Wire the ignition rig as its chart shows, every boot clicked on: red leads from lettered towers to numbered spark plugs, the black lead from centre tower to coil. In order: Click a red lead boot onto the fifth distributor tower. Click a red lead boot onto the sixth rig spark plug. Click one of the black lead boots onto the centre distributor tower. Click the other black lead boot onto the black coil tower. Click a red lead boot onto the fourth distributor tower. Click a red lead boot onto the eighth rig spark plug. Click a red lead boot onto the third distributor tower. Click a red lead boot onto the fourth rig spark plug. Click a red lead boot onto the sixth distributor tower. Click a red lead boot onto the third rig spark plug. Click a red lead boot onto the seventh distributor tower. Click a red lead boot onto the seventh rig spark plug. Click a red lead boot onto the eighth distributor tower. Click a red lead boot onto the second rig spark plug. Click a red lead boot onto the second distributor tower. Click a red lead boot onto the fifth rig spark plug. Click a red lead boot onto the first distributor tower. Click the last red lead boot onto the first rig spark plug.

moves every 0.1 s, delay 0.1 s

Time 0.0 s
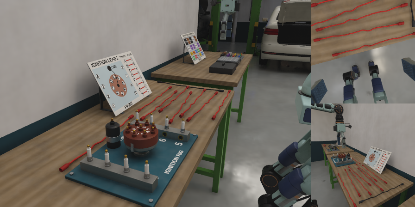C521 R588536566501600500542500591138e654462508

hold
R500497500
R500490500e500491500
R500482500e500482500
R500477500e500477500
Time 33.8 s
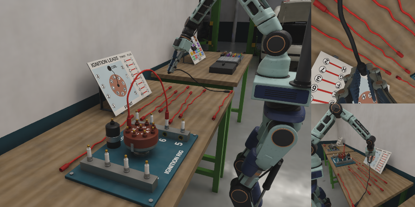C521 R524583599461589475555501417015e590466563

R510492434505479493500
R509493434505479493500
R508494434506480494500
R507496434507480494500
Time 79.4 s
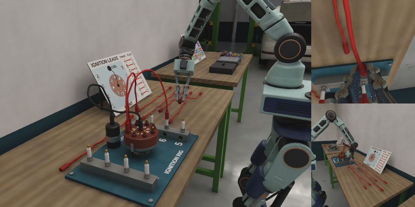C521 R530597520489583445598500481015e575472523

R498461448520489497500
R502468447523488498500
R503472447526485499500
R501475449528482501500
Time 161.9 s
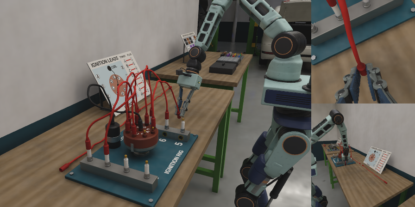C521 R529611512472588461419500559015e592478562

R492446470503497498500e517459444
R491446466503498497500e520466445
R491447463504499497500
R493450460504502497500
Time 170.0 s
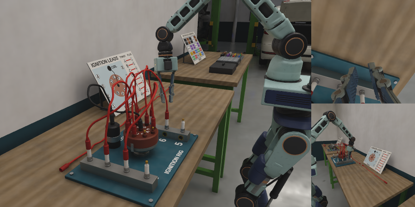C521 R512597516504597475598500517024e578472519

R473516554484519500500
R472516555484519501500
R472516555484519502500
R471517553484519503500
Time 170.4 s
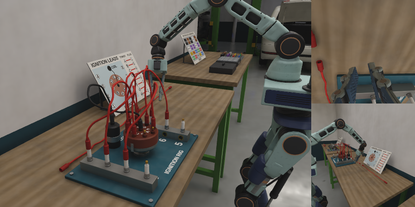C521 R500604540495588452599499489024e570488542

R471518552485519504500
R472518547486518505500
R476516538488516506500
R483512524492511504500
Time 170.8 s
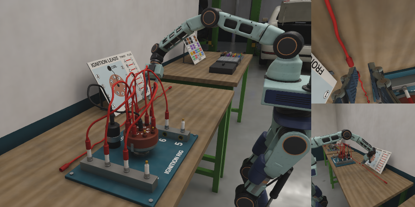C521 R489611562476575438593499463024e569511562

R490508509497506502500
hold
R499501499
hold
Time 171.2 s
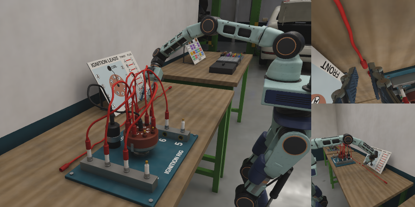C521 R485614566469571436590500456024e570520568

hold
R496502493
R492504485500499500500
R489508476501499500500
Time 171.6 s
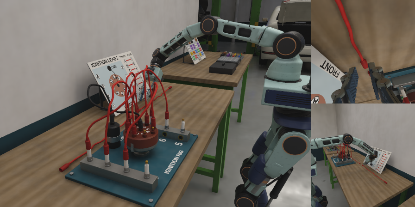C521 R484615564469571436590500456024e569520567

R487512473501499500500
R489516478
R493519485
R496515492
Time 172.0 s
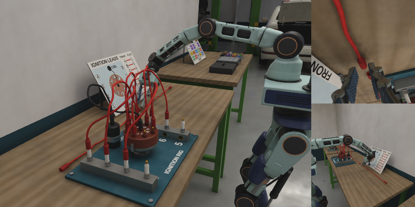C521 R479621554470571437591500458024e566523563

R498510496
hold
hold
R500500500500500500476
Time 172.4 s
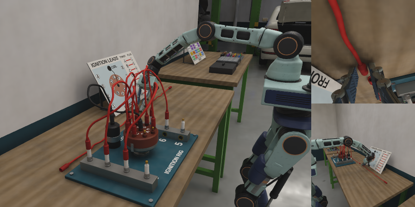C521 R479624553470571437591500457024e565526562

hold
hold
hold
hold
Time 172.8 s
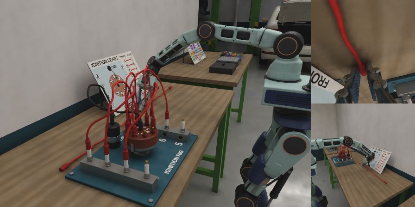C521 R479624553470571437591500458015e565526562

hold
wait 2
R500496500
R501490500
R502479498501499499500
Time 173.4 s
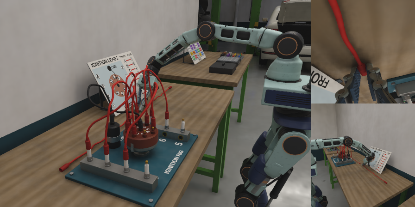C521 R479624552470571437591500458015e565526562

R506469495502497499500
R516461485506494498500
R526457475509491496500
R533458468512488495500
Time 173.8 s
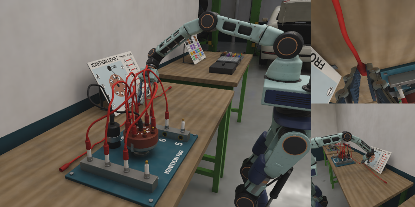C521 R481614551472573438592500460015e566511559

R537463465513486495500
R540466462514486495500
R542469459515485495500
R542473458517484496500
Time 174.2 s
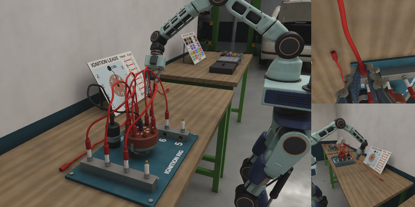C521 R497595535488586450598501478015e573484543

R541477457517484497500
R540480455517484498500
R540482452518484500500
R536484450519483501500
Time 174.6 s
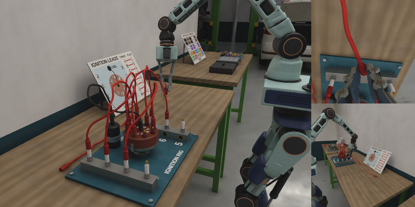C521 R515584516499596472600501502015e585466522

R531485448519482502500
R522486445520481503500
R512486443520481505500
R499486442519482507500
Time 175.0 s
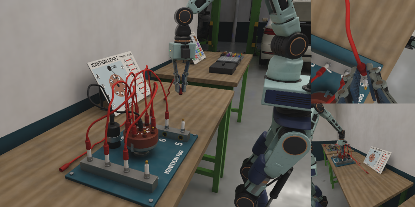C521 R528578494499600501596501528015e599457504

R488485441519481509500
R479487444517482510500
R471489446516482511500
R466493448515482512500
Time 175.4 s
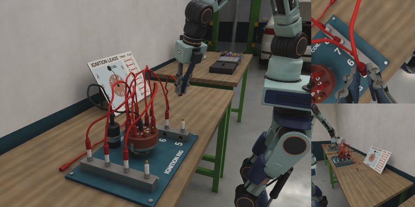C521 R523571470483595526584500554015e601460487

R462498449514482513500
R460506451513483514500
R460514454511484514500
R465525461509485513500
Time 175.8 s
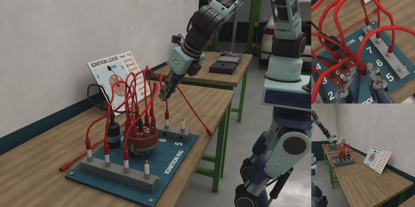C521 R507570448459583539568499573015e597472469

R472533470507488511500
R483534483503492507500
R492530494501496503500
R498520500
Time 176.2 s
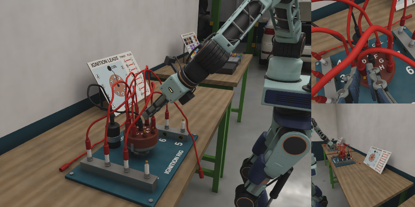C521 R495583434442571539555500583015e594487455

R500512502
R500506502
hold
hold
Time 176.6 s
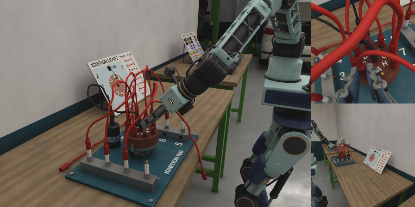C521 R495589434440570538554500584015e593490453

hold
R500505500
R501510500
R500513500
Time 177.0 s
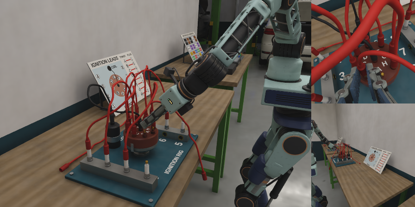C521 R495589434441571538554500584015e593490453

R500512500
R500512500
R500513500
R500513500
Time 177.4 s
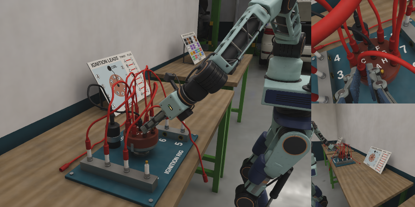C521 R495593434440570539554500584015e592493451

R500513500
R500512500
R500509500
R500507500
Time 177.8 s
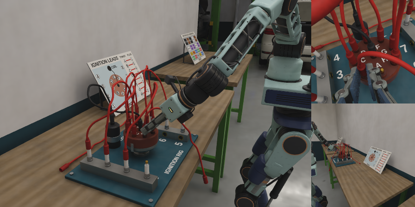C521 R495595434440570539554500584015e592494451

R500504500
R500501501
R500499501
R500498500
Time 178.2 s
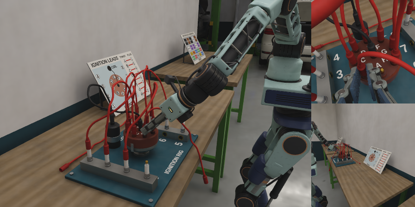C521 R495595434440570539554500584015e592493451

hold
hold
R500498500500500500514
R500498500500500500509
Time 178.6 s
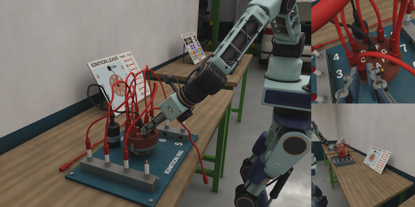C521 R495595434441571538554500584015e592493452

hold
hold
R502499499
R504497498
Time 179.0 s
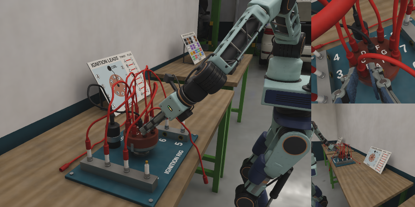C521 R495594434441571538554500584024e592493452

R508491495
R513486492
R522479487
R532474482
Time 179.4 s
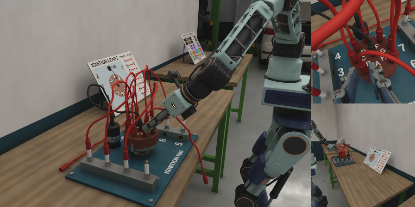C521 R498590432441571538554500584024e595490452

R544476478499500499506
R554485477499501497500
R561497479498501496500e523485500
R563511484498501496500e522488499
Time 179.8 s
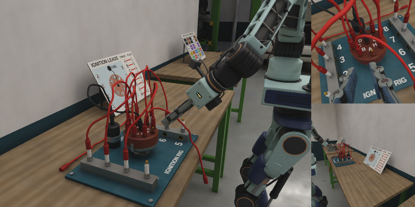C521 R516581423442572537554501584030e605481452

R561522493498500496500
R558530499498500495500
R552538506497501494500
R545545513497501494500
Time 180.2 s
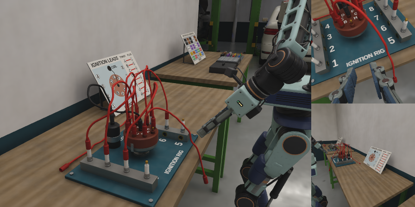C521 R543589419446577534554501584030e615477451

R534551520497500494500
R524556525496500493500
R510557527496500494500
R498556525498500496500
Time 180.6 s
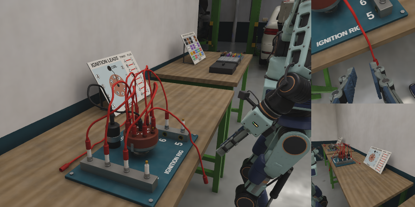C521 R558611427452583530554500584030e617480447

R492548520499500497500
R490532513
R493516506
hold
